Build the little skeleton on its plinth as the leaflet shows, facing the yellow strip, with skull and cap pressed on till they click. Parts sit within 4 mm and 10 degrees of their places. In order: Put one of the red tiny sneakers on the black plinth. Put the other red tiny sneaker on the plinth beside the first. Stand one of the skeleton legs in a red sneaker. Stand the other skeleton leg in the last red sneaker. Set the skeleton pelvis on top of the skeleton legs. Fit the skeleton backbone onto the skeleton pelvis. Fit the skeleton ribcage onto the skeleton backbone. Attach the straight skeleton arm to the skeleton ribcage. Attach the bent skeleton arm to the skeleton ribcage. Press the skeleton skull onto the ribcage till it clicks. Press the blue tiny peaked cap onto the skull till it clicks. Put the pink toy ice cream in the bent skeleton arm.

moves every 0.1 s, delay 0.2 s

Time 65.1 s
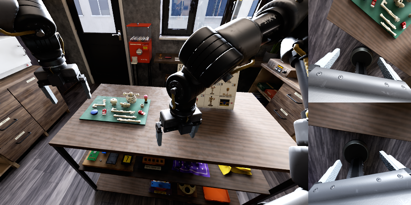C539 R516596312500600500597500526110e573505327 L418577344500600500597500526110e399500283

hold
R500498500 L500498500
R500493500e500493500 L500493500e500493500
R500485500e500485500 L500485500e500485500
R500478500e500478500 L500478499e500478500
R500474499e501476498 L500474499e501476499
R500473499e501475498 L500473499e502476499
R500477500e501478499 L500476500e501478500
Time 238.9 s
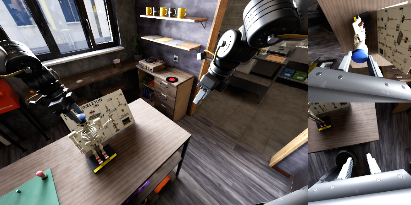C539 R542579347482597519571500570041e611507309 L413606347525597505472502596044e374528285

L500506499
L499508499
L499509500
L500511499
L500512499
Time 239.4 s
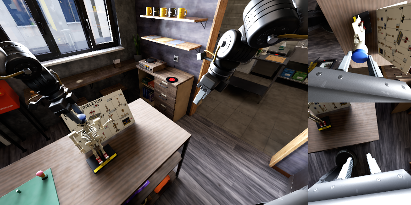C539 R542579347481596519571500570041e611507310 L413606348525597506472501596044e374528286

L500514499
L499501501
hold
hold
hold
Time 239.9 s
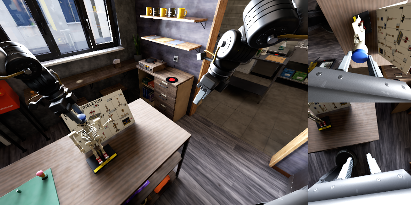C539 R542579347482597518571500570041e611507309 L413606348525597506472502596044e374528285

L500501500
hold
L500500499
L500498499
L500497499
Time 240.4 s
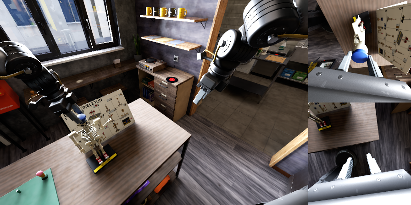C539 R542579347482597519571500570041e611507309 L413606348525597506472501596044e374528285

hold
hold
hold
L500499499500500500500
hold
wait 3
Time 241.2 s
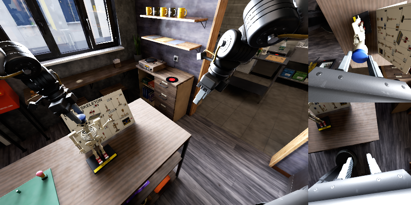C539 R542579347482597518571500570041e611507309 L413606347525597506472501596044e374528285

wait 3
L500498500500500500510
L499495499500500500508
L496483499
L490475496500499500500
L475487489500495500500
L458508482500490501500
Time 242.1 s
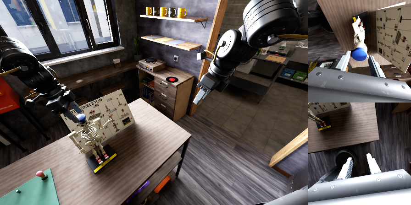C539 R542579347482597518571500570041e611507309 L411600347525597507472501596052e374525283

L448526478500485501500
L447535477501483500493
L450541478501481500500
L452542479501479500500
L455543480501478500500
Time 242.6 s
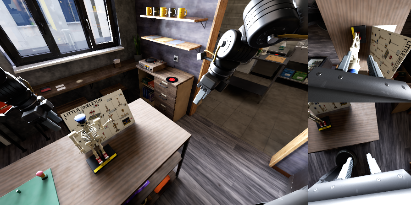C539 R542579347482597518571500570041e612507309 L388612337522597513448500585045e357534268

L456544480502478500500
L456546481502478500500e480526469
L456547481503478499500
L456549481503479498500
L458549482503480498500
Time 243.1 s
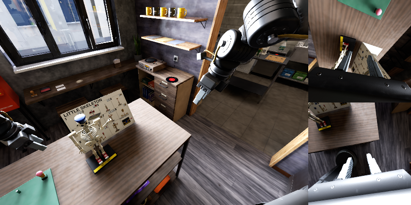C539 R542579347481597518571500570041e611507309 L364635327515596524419498559045e345548253

L460551483503482498500
L464550485503485498500
L468549487502489499500
L475544490502493499500
L484533495
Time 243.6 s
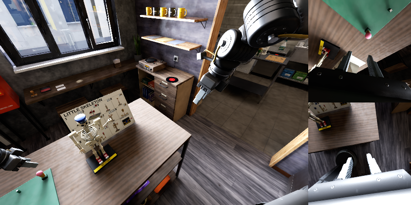C539 R542579347481597519571500570041e611507309 L345661319511594531406500533045e341563244

L492521498501499500500
L498509500
hold
hold
hold
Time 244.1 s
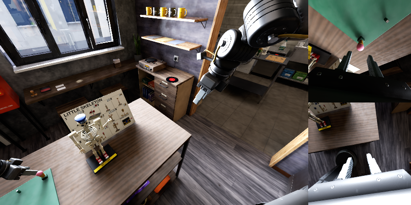C539 R542579347482597519571500570041e611507309 L340671317510594533405500530045e342569244

L500504501
L501510503500500499500
L502517504
L502522505
L502522505
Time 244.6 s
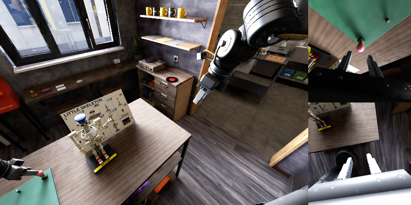C539 R542579347482597519571500570041e611507309 L340675318511594533405501530045e343571246

L501519504
L500514502e504507508
L501511501e504504506
L501508501
L500505501
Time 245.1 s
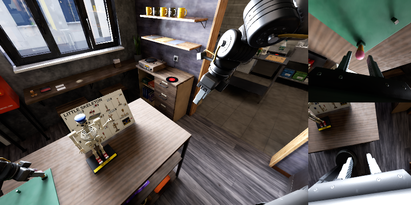C539 R542579347482597519571500570041e611507309 L341684319511594533405501530045e345577251

L500503500
hold
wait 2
L500500500500500501460
L500500500500500501460
L500500500500500501460
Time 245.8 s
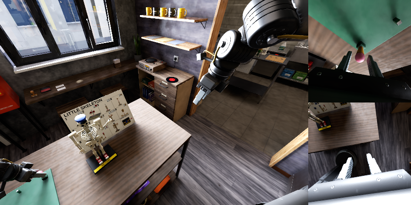C539 R542579347482597519571500570041e611507309 L341686320511594533405501530045e346578252

L500498500500500501469
L500491500
L500482500
L500475500
L500472499
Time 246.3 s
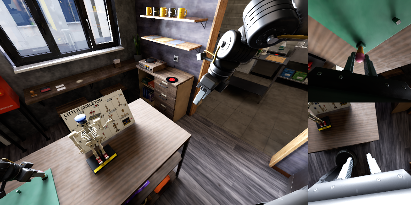C539 R542579347482597518571500570041e611507309 L341683320510594533405499530025e345576250

L500476500
L500482500
L500491500
hold
hold
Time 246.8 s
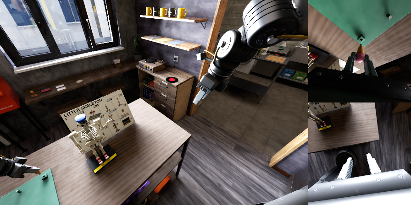C539 R542579347482597519571500570041e611507309 L341672320509594533405499530025e343569247

hold
L502492500
L504481502500501499500
L508462505500502499500
L513448507499503500500
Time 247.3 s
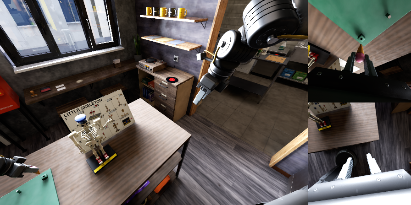C539 R542579347482597518571500570041e612507309 L341670320510594533405499530025e342568246

L519439510499504501500
L523438512499505501500e502469503
L527440514499506500500e504467508
L530442516498506500500e507468514
L533444518498506500500
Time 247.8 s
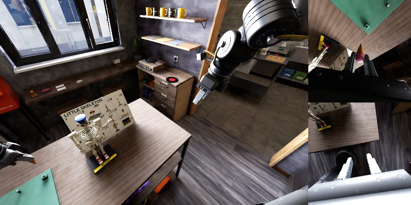C539 R542579347482597518571500570041e611507309 L351640325512594532407499538025e342553245

L536446520498507501500
L539448521499507501500
L541450522499507500500
L543454523499507500500
L546456525499507500500
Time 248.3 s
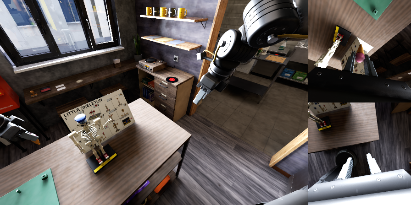C539 R542579347482597519571500570041e611507309 L367615334514595528412499547025e348538256

L547460526499506500500
L550463527499507500500e533472534
L551468528499507501500
L553472529499506501500
L555480530499506500500
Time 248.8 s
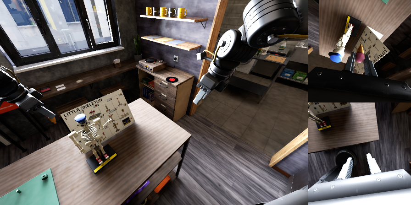C539 R542579347482597519571500570041e611507309 L392594347517595525418500557025e364524273

L557488531500506500500
L557502532500505500500
L555515530500505500500
L546532525500505500500
L535543520500504500500
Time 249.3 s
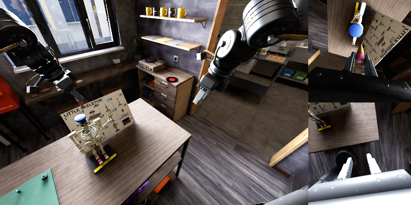C539 R542579347482597519571500570041e611507309 L423589364519596521425500566025e387522292

L521547513
L510541507501501499500
L504533502
L501526500
L501520500
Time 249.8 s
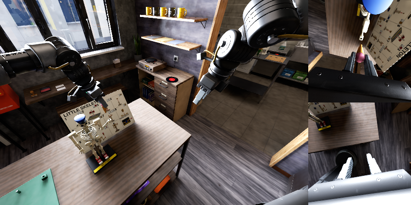C539 R542579347482597518571500570041e611507309 L434609370520596520428500569025e394535300

L501516500
L501511500
L500508500
hold
L499501499
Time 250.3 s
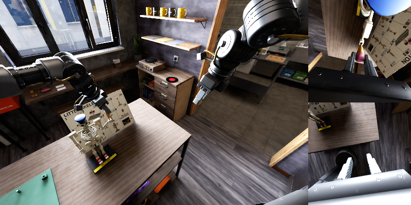C539 R542579347481597518571500570041e611507309 L435618370520596520428500569025e394539302

hold
hold
hold
L500501501500500501500
L500502502
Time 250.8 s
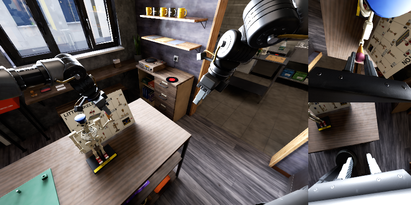C539 R542579347482597519571500570041e611507309 L435618370520596520428500569025e394540302

L501502501
L501502500
L500502500
L500503500
L500503500
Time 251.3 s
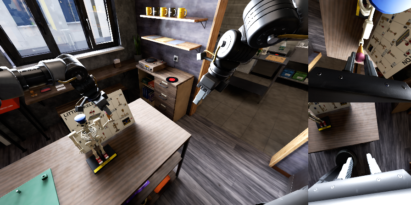C539 R542579347482597518571500570041e611507309 L435619371519596520428500569025e395540302

L500503500
L500502500500499500500
L500503499
L500504499
L499505500
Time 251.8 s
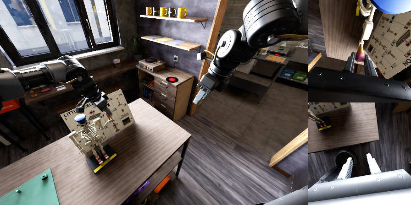C539 R542579347482597518571500570041e611507309 L435621371519596520427500569025e395541302

L499505500
L499505500
L499504500
L499503500500499500500
hold
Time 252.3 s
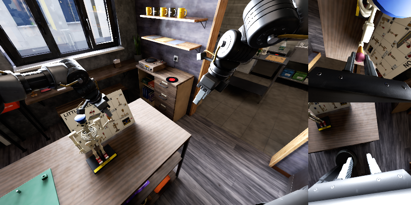C539 R542579347482597518571500570041e611507309 L435623371519596520427500569025e395543303

L500501499
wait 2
L500500500
hold
L500500500500500500510
L500500500500500500508
L500498499
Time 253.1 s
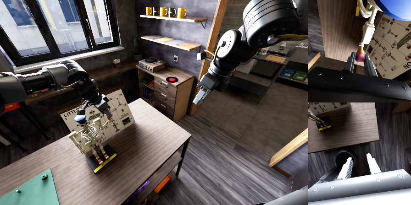C539 R542579347482597518571500570041e611507309 L435624371519596521427500568025e395543303

L498489497
L496478494
L497467487
L501462478e485473485
L509464467e483473483
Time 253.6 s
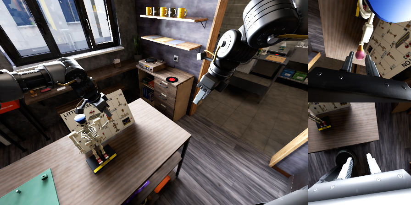C539 R542579347482597518571500570041e611507309 L434618369519596521427500568033e392538300

L516470459500500500540e483478483
L519477458500500499540e486483485
L517482463499500499540
L512487473499500500540
L507491484499500500540
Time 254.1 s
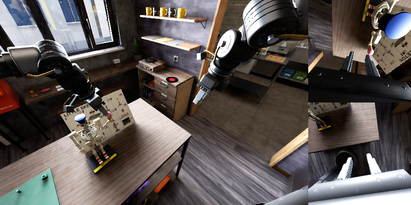C539 R542579347481597518571500570041e611507309 L440603352519596522427499568042e384527292

L504496493499500500540
L502499498499500500532
hold
hold
hold
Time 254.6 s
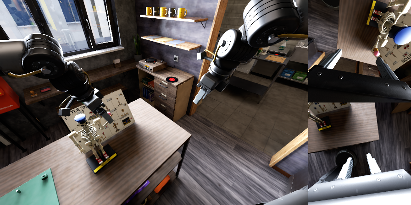C539 R542579347482597518571500570041e611507309 L442599346519596521426500568110e384525291

hold
hold
hold
hold
hold
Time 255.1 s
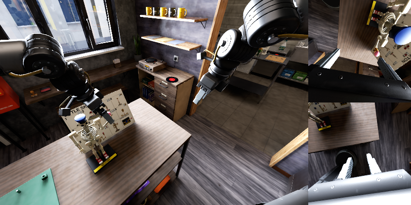C539 R542579347482597519571500570041e611507309 L442599346519596520426500568110e384525291

hold
hold
hold
hold
hold
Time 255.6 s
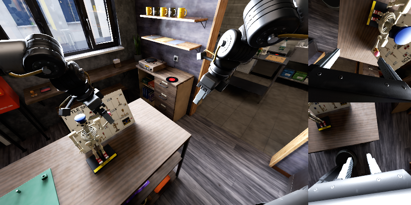C539 R542579347482597518571500570041e611507309 L442599346519596520426500568110e384525291

done
